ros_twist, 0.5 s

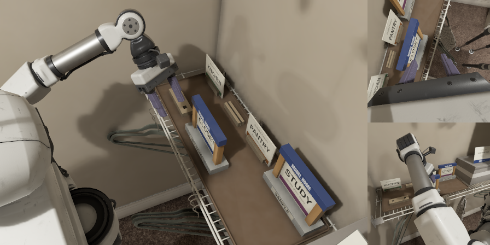R 542 194 1245, 19 -49 -85, -93 -36 0, 60. Base. Camera 297 -309 1833, 32 56 -76, 87 -49 0

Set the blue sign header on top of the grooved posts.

finished: true
